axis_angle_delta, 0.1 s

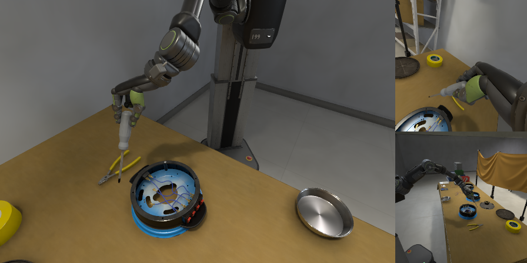R 500 -532 282, 30 -24 -92, -51 -86 6, 18, tips 16 31 113, 25 63 113, 9 66 115, -12 41 61, -26 46 51. Camera 909 -435 579, -73 16 -66, 20 98 2

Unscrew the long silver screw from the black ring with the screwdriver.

position: -1.0 4.1 0.5; rotation: 0.55 0.84 0.00 15.9; gripper: 0.3; thumb: 0.7 3.9 -2.1; index: -0.2 -1.7 -0.6; middle: -0.3 -1.9 -0.8; ring: 0.0 0.0 0.0; little: 0.0 0.0 0.0
